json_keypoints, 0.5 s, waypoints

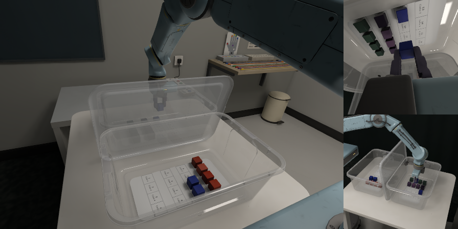R 711 83 119, -1 0 -100, 0 -100 0, 25. Base. Camera 100 298 441, 79 -37 -49, -39 -92 6
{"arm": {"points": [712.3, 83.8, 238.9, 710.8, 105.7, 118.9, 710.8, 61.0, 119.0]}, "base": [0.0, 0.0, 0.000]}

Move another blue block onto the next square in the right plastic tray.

{"arm": {"points": [718.4, 83.6, 190.2, 717.7, 93.4, 70.1, 717.7, 73.4, 70.2]}}
